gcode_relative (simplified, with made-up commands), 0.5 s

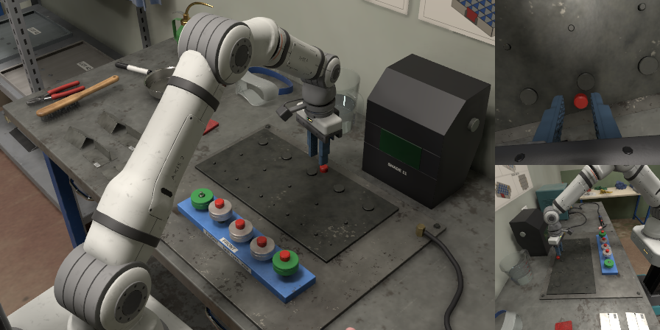R 684 87 974, 0 0 -100, 27 96 0, 30. Base. Camera -208 -612 1823, 55 57 -61, 69 -72 -5

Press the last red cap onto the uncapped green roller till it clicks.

G91 G1 X15.3 Y-2.6 Z-4.9 A0.1 B0.2 C-0.3 S29.9
